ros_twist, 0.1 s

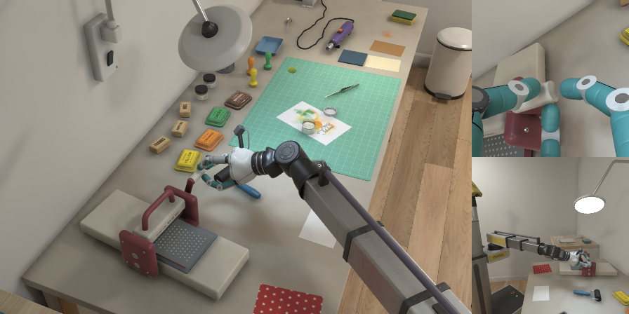R 255 -897 907, 69 -60 -39, -55 -9 -83, 20, tips 0 -19 145, 15 10 146, -15 9 145. Camera 576 77 1822, -29 -70 -65, -92 39 0

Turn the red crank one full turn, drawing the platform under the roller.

twist: {linear: {x: 0.034, y: -0.035, z: 0.016}, angular: {x: -0.05, y: -0.03, z: 0.01}}
gripper: {position: 0.010}
thumb: {thumb_x: 0.000, thumb_y: 0.000, thumb_z: 0.000}
index: {index_x: -0.016, index_y: -0.009, index_z: -0.007}
middle: {middle_x: 0.003, middle_y: -0.011, middle_z: 0.003}
